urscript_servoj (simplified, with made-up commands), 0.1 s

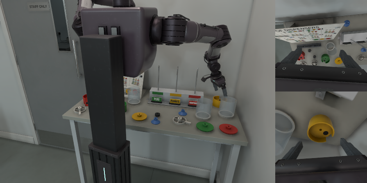R joints 82 34 -121 51 -53 -6 -10, 634 -423 960, 22 -32 -92, 83 56 0, 110. L joints 129 32 -130 82 -78 34 132, 558 248 1259, 0 0 -100, 0 -100 0, 110. Torso joints 912. Base. Camera -695 -445 1491, 82 41 -39, 44 -90 -2
right: servoj([1.4391, 0.5951, -2.1143, 0.8915, -0.9271, -0.1102, -0.1767])
right: rq_move(0)
left: servoj([2.2513, 0.5539, -2.2650, 1.4308, -1.3628, 0.5978, 2.3091])
left: rq_move(0)
set_torso([0.912])
set_base([0.000, 0.000, 0.0000])

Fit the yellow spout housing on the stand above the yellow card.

right: servoj([1.4250, 0.5861, -2.1142, 0.8745, -0.9176, -0.1078, -0.1789])
left: servoj([2.2511, 0.5533, -2.2652, 1.4295, -1.3630, 0.5984, 2.3086])
set_base([0.000, 0.000, -0.0004])
